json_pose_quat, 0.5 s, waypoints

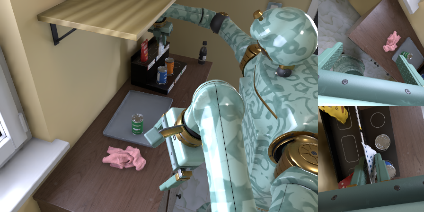R 448 -581 1032, -12 -36 -93, -95 32 0, 18. L 403 257 1159, 40 -18 -90, 29 -91 30, 110. Base. Camera 403 632 1609, 2 -78 -63, -100 -7 5
{"right": {"position": [0.448, -0.581, 1.032], "rotation": [0.156, 0.573, -0.796, 0.113], "gripper": 0.018}, "left": {"position": [0.403, 0.257, 1.159], "rotation": [0.126, 0.959, 0.173, 0.185], "gripper": 0.110}, "base": [0.000, 0.000, 0.000]}

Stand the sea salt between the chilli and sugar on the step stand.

{"right": {"position": [0.495, -0.640, 1.022], "rotation": [0.158, 0.562, -0.804, 0.117], "gripper": 0.015}}
